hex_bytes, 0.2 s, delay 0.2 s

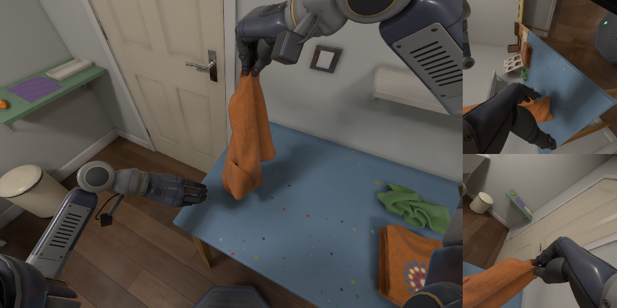R 41 194 387, -3 92 38, -77 -27 58, 0, tips 13 40 125, 23 52 126, 3 47 125, -12 47 122, -28 49 109. L -136 527 294, 29 76 57, -89 -1 46, 92, tips 14 8 124, 21 -96 127, 4 -102 126, -13 -102 122, -28 -101 104. Base. Camera 1459, 0 77 64, 100 0 0

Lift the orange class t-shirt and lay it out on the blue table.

8A57AC7B680783180DFFF80080080080080080080080080080080080080080080082580C7E08008008000A7800800800800800800800800800800800800800800800800800800
